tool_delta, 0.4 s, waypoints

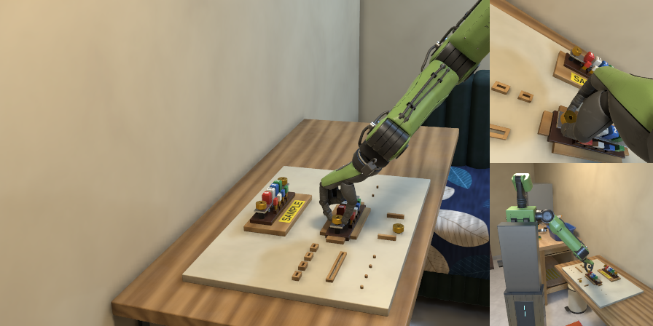R 176 602 1280, -1 100 2, -81 -2 58, 10, tips 14 29 124, 15 62 126, 6 45 63, -10 42 56. Base. Camera 1491, -2 34 94, 100 5 0

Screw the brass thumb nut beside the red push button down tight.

R499498500495509580490t504514496i502486495m500500500r500499501 B500500501
